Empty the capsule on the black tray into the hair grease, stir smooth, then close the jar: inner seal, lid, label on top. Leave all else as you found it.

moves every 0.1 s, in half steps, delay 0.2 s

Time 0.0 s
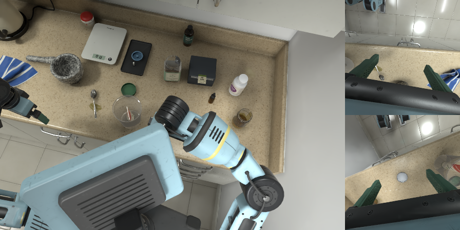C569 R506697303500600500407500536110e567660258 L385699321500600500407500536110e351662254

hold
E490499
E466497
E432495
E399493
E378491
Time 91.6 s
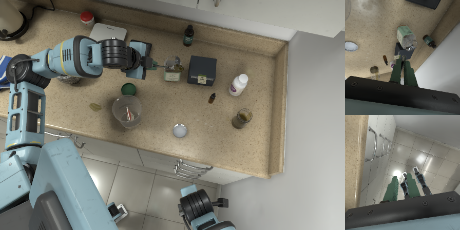C569 R527714248507600503531500405022e541626178 L486681365547583532502463593008e389667344

L409498492458458501500
L411506486459458504500
L412512485460456507500
L415518484461456508500
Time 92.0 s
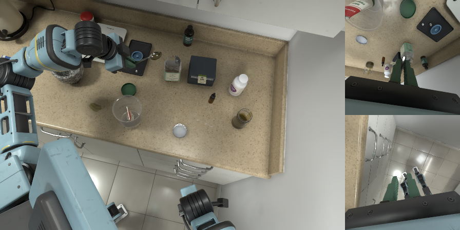C569 R527714248507600503531500405022e541626178 L467680364540590518472493596008e378668340

L417522484463456509500
L425530483463454512500
L436540481465452513500
L450552481468452515500
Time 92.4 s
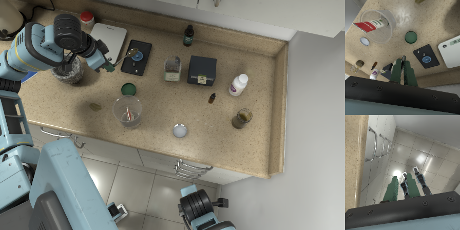C569 R527714248507600503531500405022e541626178 L451684361532595506445513583008e367669336

L462560482471454519500
L470568480471454522500
L473570480473452523500
L473570480473452523500e491508496
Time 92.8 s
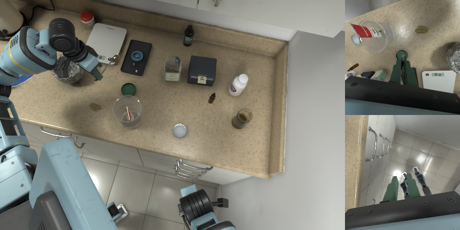C569 R527714248507600503531500405022e541626178 L439698356518598491415520549008e362671333

L473570480472452520500e491508496
L476570479472452520500e491508496
L477570480474454521500
L479570481478460519500
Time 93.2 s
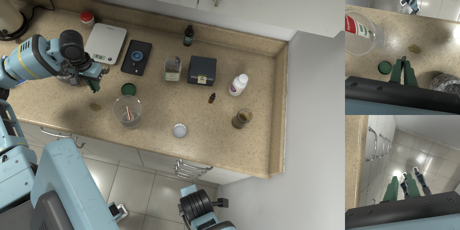C569 R527714248507600502531500405022e541626178 L434711352509597478402513517008e360672331

L483566486483468515500
L491560492496482509500
L497558493511492505500
L500552493527498503500
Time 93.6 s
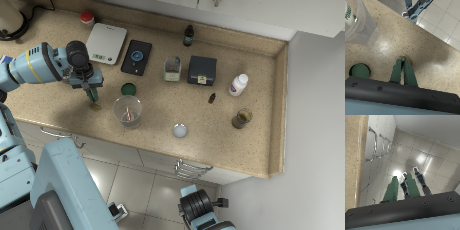C569 R527714248507600503531500405022e541626178 L430726349504594466401500488008e359673331

L501548491540500505500
L501542491544500505500
L502536494542500506500
L501526498529500503500
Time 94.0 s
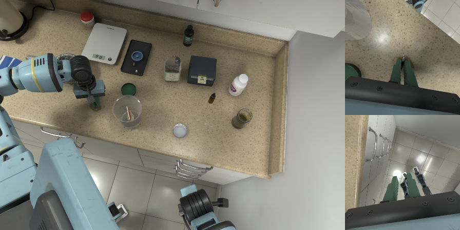C569 R527714248507600502531500405022e541626178 L430738347501599487401500487008e356672329

L501516498518500502500
L500506500
hold
hold
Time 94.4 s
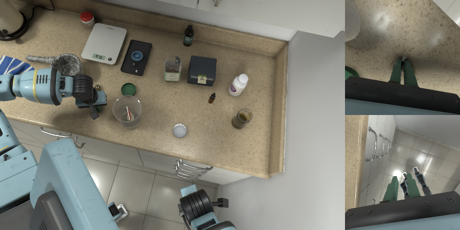C569 R527714248507600502531500405022e541626178 L430743346499600507401500487008e356672329

hold
hold
hold
hold
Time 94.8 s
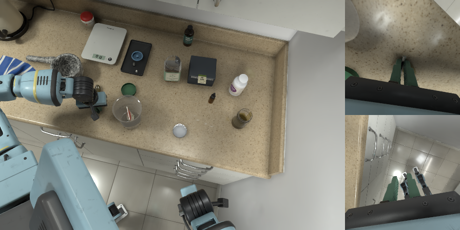C569 R527714248507600502531500405022e541626178 L430743346499600507401500487008e356672329

hold
hold
hold
L500500500501500498522
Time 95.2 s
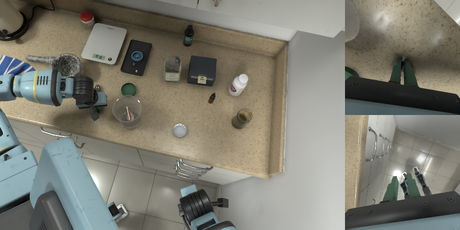C569 R527714248507600502531500405022e541626178 L430742346499600507401500487008e356672329

hold
hold
hold
L499484502
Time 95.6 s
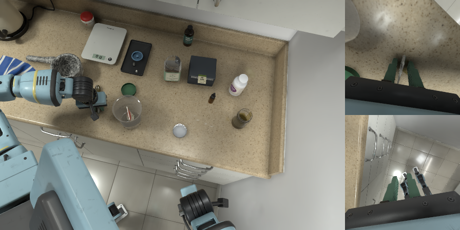C569 R527714248507600502531500405022e541626178 L430742346500600507401501487030e356672328

L499454502e492504494
L498436511501510503493e493506496
L495436530499528504500
L490452551501544506493
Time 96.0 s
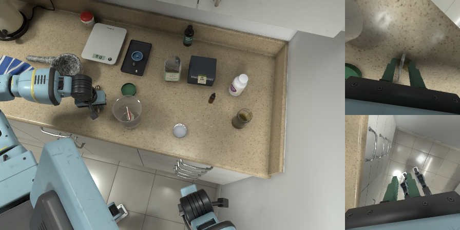C569 R527714248507600503531500405022e541626178 L430734347499600508401500490024e355672327

L488474564501554506493
L487492570501558506500
L486500572503560507500
L488500572504560505500
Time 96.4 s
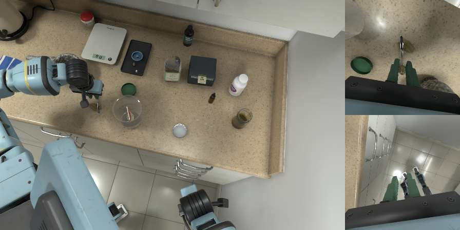C569 R527714248507600503531500405022e541626178 L428727360498600508404496527016e356672328

L490500570503560507500
L493500568503560507500
L501500563503562507500
L508500560503562507500
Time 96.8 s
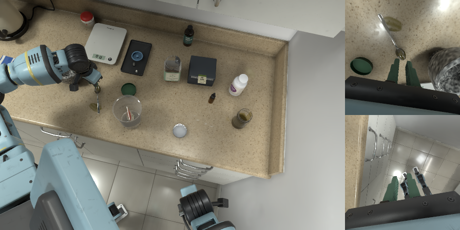C569 R527714248507600503531500405022e541626178 L426728374497599510421492561016e360672331

L513500557503560507500
L520498554502560508500
L524498550503560509500
L527498549503560509500
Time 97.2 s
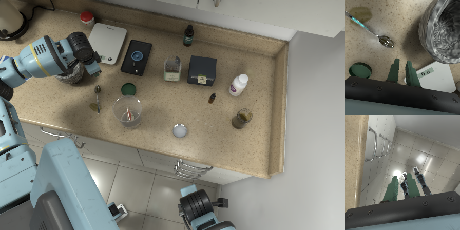C569 R527714248507600503531500405022e541626178 L428727388497599512462488592016e367673336

L527500547502560508500
L529500546502560508500e546498521
L533498544503560509500
L542496542503560509500
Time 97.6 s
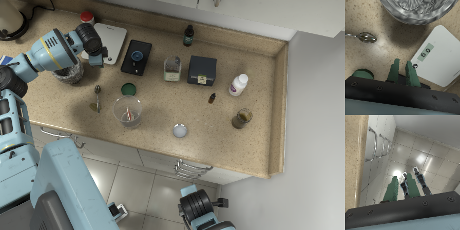C569 R527714248507600502531500405022e541626178 L433728397496599513501487599016e377674340

L548500537501560510500
L554498534501558510500
L559498530502558511500
L564498526502560511500
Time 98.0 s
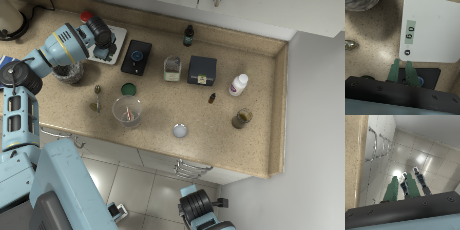C569 R527714248507600502531500405022e541626178 L443727405495599515545488589016e391674344

L567498525501560510500
L569498526501560510500
L569498526502560511500
L559498523502552511500
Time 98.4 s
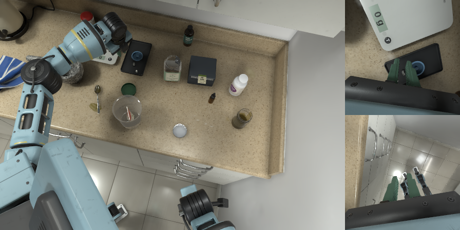C569 R527714248507600502531500405022e541626178 L459727412495598517583495556016e408675346

L546498518502540508500
L528498512502526504500
L514500504502512501500
L502500501
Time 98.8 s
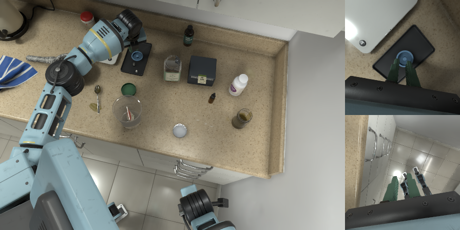C569 R527714248507600502531500405022e541626178 L468726415494598519595500530016e423674344

hold
hold
hold
hold
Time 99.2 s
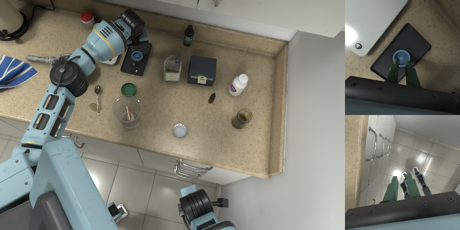C569 R527714248507600502531500405022e541626178 L469726415495598520596500527016e423674344

hold
hold
hold
hold
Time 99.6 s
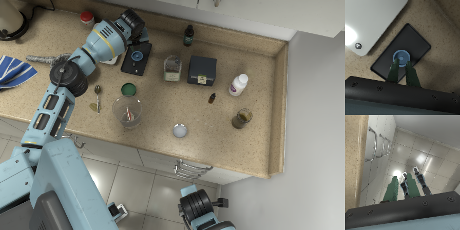C569 R527714248507600502531500405022e541626178 L469726415495598520596500527016e423674344

hold
hold
hold
hold
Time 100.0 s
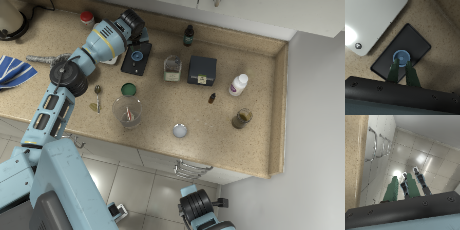C569 R527714248507600502531500405022e541626178 L469726415495598520596500527016e423674344

hold
hold
hold
hold
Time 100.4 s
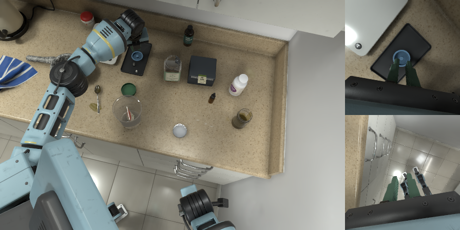C569 R527714248507600502531500405022e541626178 L469726415495598520596500527016e423674344

hold
hold
hold
hold
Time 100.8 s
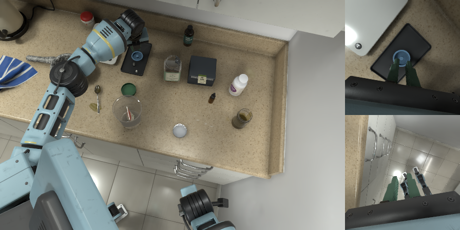C569 R527714248507600502531500405022e541626178 L469726415495598520596500527016e423674344

hold
hold
hold
hold
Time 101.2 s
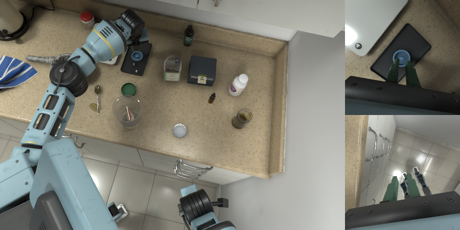C569 R527714248507600502531500405022e541626178 L469726415495598520596500527016e423674344

hold
hold
hold
hold
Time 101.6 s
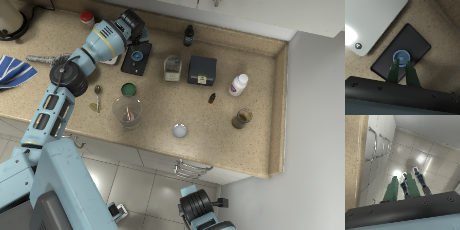C569 R527714248507600502531500405022e541626178 L469726415495598520596500527016e423674344

hold
hold
hold
hold
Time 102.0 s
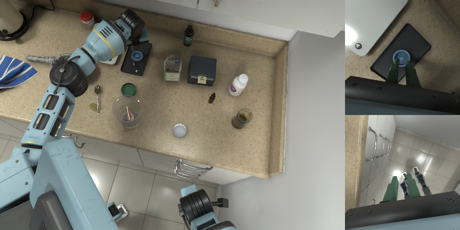C569 R527714248507600502531500405022e541626178 L469726415495598520596500527016e423674344

hold
hold
hold
hold
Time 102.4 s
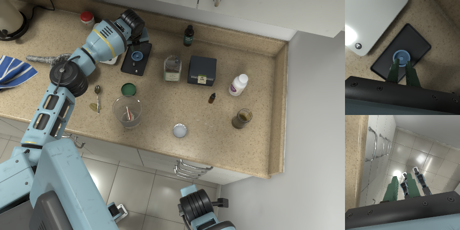C569 R527714248507600502531500405022e541626178 L469726415495598520596500527016e423674344

hold
hold
hold
hold
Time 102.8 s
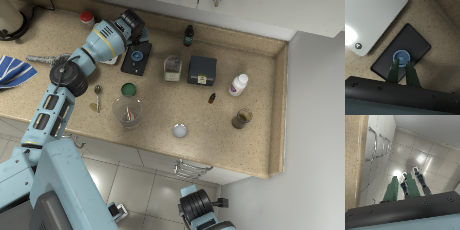C569 R527714248507600502531500405022e541626178 L469726415495598520596500527016e423674344

hold
hold
hold
hold
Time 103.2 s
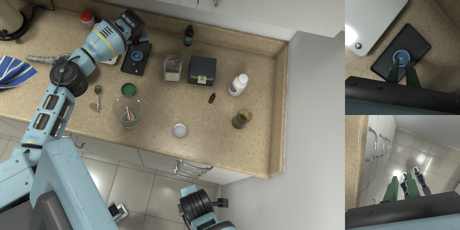C569 R527714248507600502531500405022e541626178 L469726415495598520596500527016e423674344

hold
hold
hold
hold
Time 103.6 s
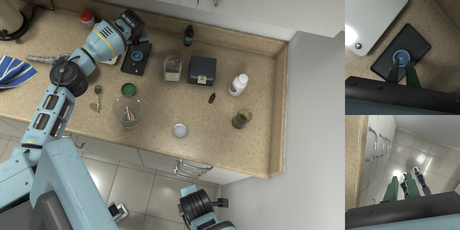C569 R527714248507600502531500405022e541626178 L469726415495598520596500527016e423674344

hold
hold
hold
hold
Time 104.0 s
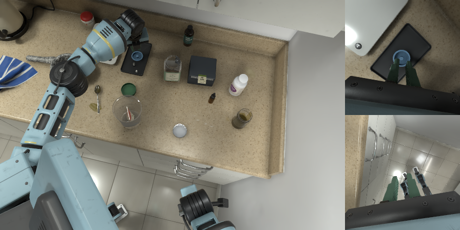C569 R527714248507600502531500405022e541626178 L469726415495598520596500527016e423674344

L500528500
L500554500
L500558500
L502542501e506510499
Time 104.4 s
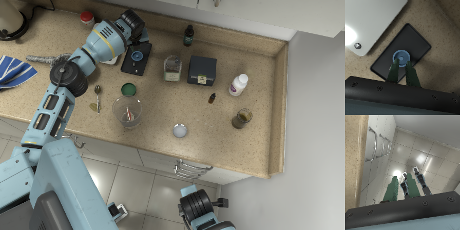C569 R527714248507600503531500405022e541626178 L469732415494598520596500527016e424677344

L502522501
hold
L498500499
hold
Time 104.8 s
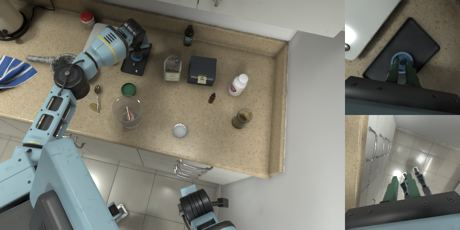C569 R527714248507600503531500405022e541626178 L469738415495598520596500527016e424678344

hold
hold
hold
hold
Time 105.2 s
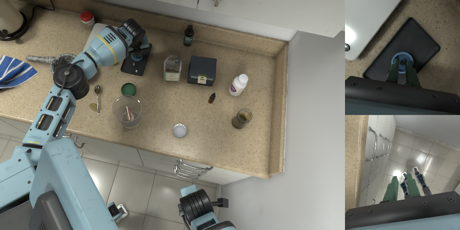C569 R527714248507600502531500405022e541626178 L469738415495598520596500527016e424678344

hold
hold
hold
hold
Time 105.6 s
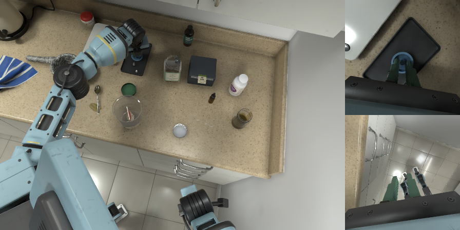C569 R527714248507600502531500405022e541626178 L469738415495598520596500527016e424678344

hold
hold
hold
hold
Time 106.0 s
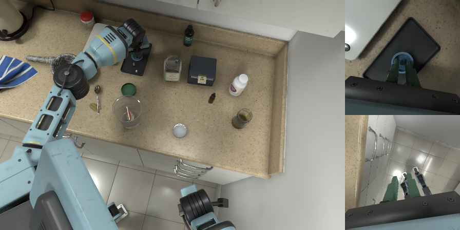C569 R527714248507600502531500405022e541626178 L469738415495598520596500527016e424678344

hold
hold
hold
hold
